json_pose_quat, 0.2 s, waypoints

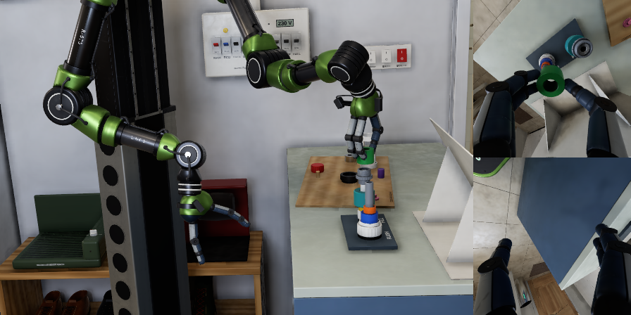R 296 -146 878, 47 28 -83, 42 76 50, 126, tips 0 -75 146, 12 74 147, -12 74 147. L 611 40 1104, 0 0 -100, 17 98 0, 34, tips 0 25 145, 12 -26 146, -12 -26 146. Base. Camera 1230 -1355 1500, -57 78 -26, 82 57 -5
{"right": {"position": [0.296, -0.146, 0.878], "rotation": [0.195, 0.275, 0.917, 0.213], "gripper": 0.126, "thumb": [0.000, -0.075, 0.146], "index": [0.012, 0.074, 0.147], "middle": [-0.012, 0.074, 0.147]}, "left": {"position": [0.611, 0.040, 1.104], "rotation": [0.000, 0.087, 0.996, -0.002], "gripper": 0.034, "thumb": [0.000, 0.025, 0.145], "index": [0.012, -0.026, 0.146], "middle": [-0.012, -0.026, 0.146]}, "base": [0.000, 0.000, 0.000]}

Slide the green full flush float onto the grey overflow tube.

{"left": {"position": [0.646, 0.017, 1.094], "rotation": [-0.001, 0.083, 0.997, -0.003], "gripper": 0.019, "thumb": [0.000, 0.015, 0.142], "index": [0.012, -0.017, 0.144], "middle": [-0.012, -0.018, 0.144]}}
